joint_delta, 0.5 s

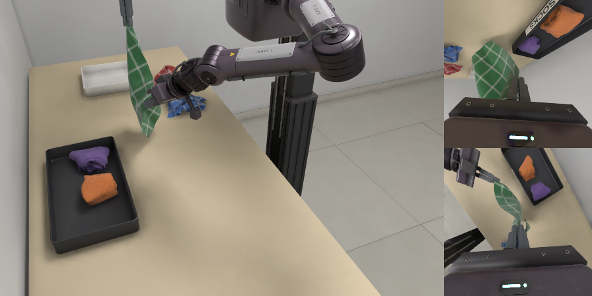R joints 135 29 -116 108 -59 34 -69, 463 -49 427, 6 22 -97, 89 -46 -4, 2. L joints 44 79 -69 127 -23 -8 55, 461 141 250, 50 -61 -62, 84 50 19, 2. Torso joints 851. Base. Camera 620 1109 803, -30 -75 -60, -93 37 0

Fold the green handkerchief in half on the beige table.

R475550479521546465427501 L601466548463267553535501 B500500500
